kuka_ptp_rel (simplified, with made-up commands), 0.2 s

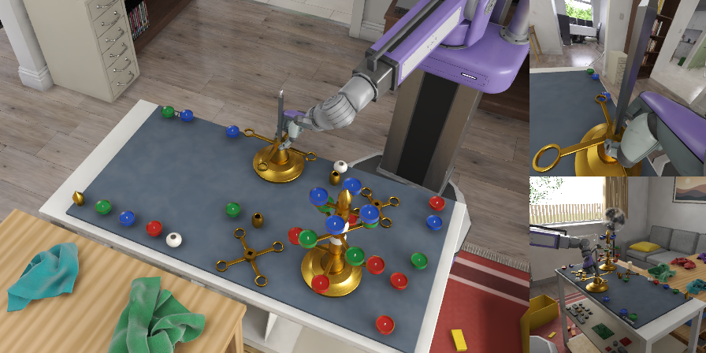R joints 12 77 43 -47 -76 135, 549 -260 109, 38 -28 -88, -60 -80 0, 8, tips 17 25 122, 15 65 123, 7 32 70, -8 28 64, -17 31 56. Torso joints 686. Base. Camera 1454 261 1163, -55 -35 -76, -54 84 0

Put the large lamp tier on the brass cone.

PTP_REL {A1 -0.01, A2 -0.09, A3 0.1, A4 -0.02, A5 0.06, A6 0.08}
GRIP(0.0)
